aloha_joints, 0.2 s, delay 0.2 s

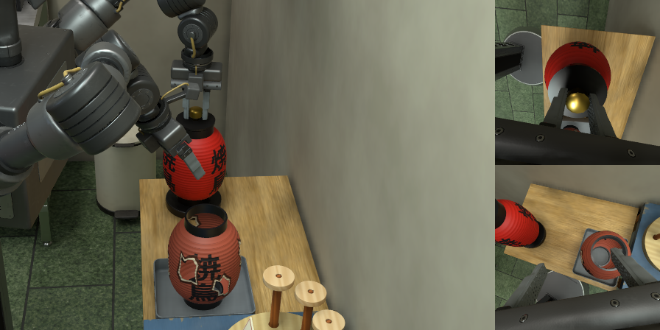R joints 131 26 -92 138 -64 8 -12, 408 -73 316, 36 33 -87, 68 -74 0, 97. L joints -47 147 71 132 -70 30 104, 392 211 257, 0 0 -100, 100 9 0, 31. Torso joints 681. Camera 605 -1321 1137, -5 84 -55, 99 10 6
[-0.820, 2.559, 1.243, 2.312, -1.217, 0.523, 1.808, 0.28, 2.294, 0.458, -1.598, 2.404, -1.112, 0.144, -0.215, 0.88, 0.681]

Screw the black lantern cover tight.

[-0.823, 2.557, 1.241, 2.311, -1.218, 0.523, 0.919, 0.01, 2.293, 0.457, -1.599, 2.403, -1.112, 0.142, -0.215, 0.88, 0.682]
